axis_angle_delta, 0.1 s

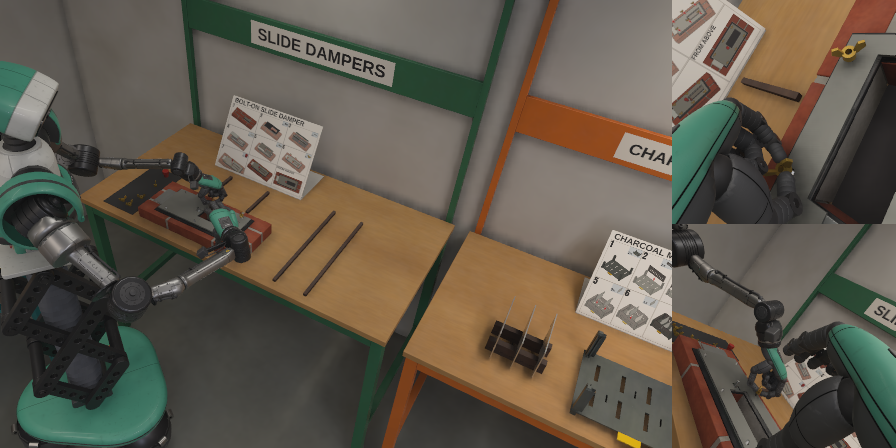R 461 -141 225, -1 65 -76, 0 76 65, 96, tips 15 -8 124, 21 102 125, 4 103 125, -13 103 121, -27 98 105. L 550 158 61, -1 0 -100, -100 0 1, 2, tips 18 -34 106, 18 -58 108, 7 -44 68, -10 -42 60, -22 -40 54. Base. Camera 120 -1430 1397, 39 64 -66, 88 -46 8

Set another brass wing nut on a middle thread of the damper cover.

right gripper: 9.6; thumb: 0.0 0.0 0.0; middle: 0.0 0.1 0.0; ring: 0.0 0.1 0.1; little: -0.1 0.3 -0.2
left position: -0.1 0.1 -0.1; rotation: 0.41 -0.91 0.09 0.1; gripper: 0.0; thumb: 0.0 -0.2 -0.1; index: 0.0 0.3 -0.2; middle: 0.0 0.0 0.0; ring: 0.0 0.0 0.0; little: 0.0 0.0 0.0
base: 0.0 0.0 0.0
